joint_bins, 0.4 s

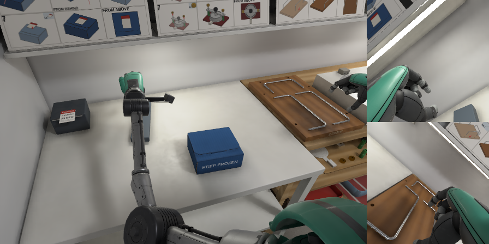R joints 57 74 -37 117 59 -51 28, 585 -269 956, 33 8 -94, 91 25 34, 50, tips 15 3 124, 15 91 125, 6 44 74, -10 40 66, -21 39 60. L joints 55 43 -18 72 38 -26 8, 774 429 961, 71 4 -71, -71 -4 -71, 15, tips 15 -26 124, 15 -67 125, 6 -44 75, -10 -40 66, -22 -39 60. Torso joints 176. Base. Camera 20 396 1406, 76 -14 -63, -18 -98 0

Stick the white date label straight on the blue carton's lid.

127 129 128 127 129 129 127 133 128 128 128 128 128 128 128 128 128 128 128 128 128 128 128 128 127 128 129 126 127 129 39 128 128 128 128 128 128 128 128 128 128 128 128 128 128 128 128 112 202 138
